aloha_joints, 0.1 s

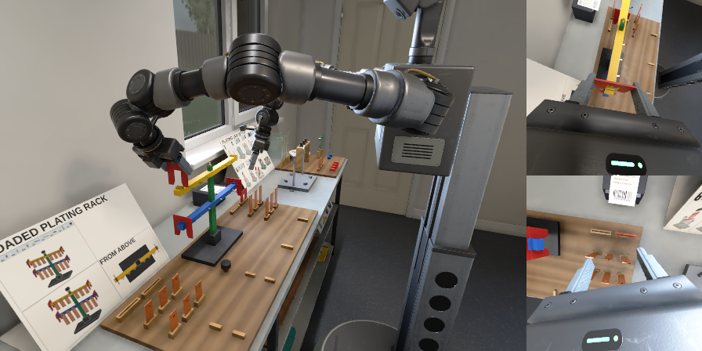R joints 98 23 -116 93 -57 -9 142, 617 -179 226, 30 6 -95, 28 -96 2, 76. L joints 107 34 -135 53 -39 71 41, 657 327 369, -5 -67 -74, -100 7 0, 63. Torso joints 850. Base. Camera 195 1021 654, 28 -89 -36, -95 -30 1
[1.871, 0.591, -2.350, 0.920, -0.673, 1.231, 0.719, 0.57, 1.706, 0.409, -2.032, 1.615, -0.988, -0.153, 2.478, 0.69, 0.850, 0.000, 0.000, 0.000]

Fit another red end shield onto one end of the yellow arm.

[1.867, 0.580, -2.337, 0.910, -0.704, 1.233, 0.693, 0.48, 1.707, 0.409, -2.031, 1.617, -0.989, -0.153, 2.479, 0.69, 0.850, 0.000, 0.000, 0.000]
